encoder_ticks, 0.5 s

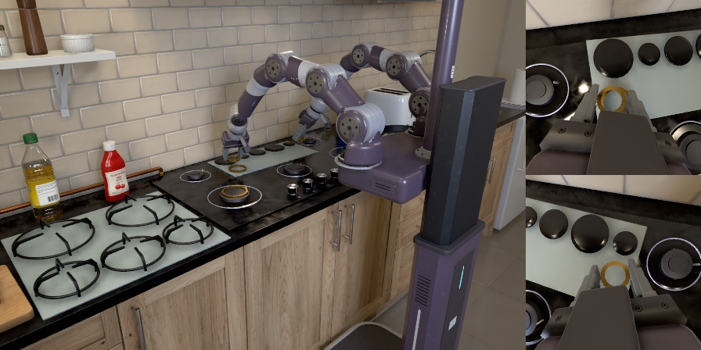R joints 5 47 23 69 49 19 -71, 652 -184 982, 48 20 -85, 38 -93 -1, 52. L joints 5 49 19 71 51 18 -73, 656 186 982, 49 -20 -85, -37 -93 0, 52. Torso joints 800. Base. Camera -581 1111 1523, 70 -61 -38, -66 -75 -2
2103,2582,2307,2832,2611,2262,1238,52,2104,2607,2262,2857,2632,2253,1220,52,800,0,0,2048

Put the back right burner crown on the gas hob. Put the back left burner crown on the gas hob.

2193,2724,2147,2748,2374,2305,1540,42,2196,2742,2110,2772,2383,2297,1530,42,800,0,0,2048
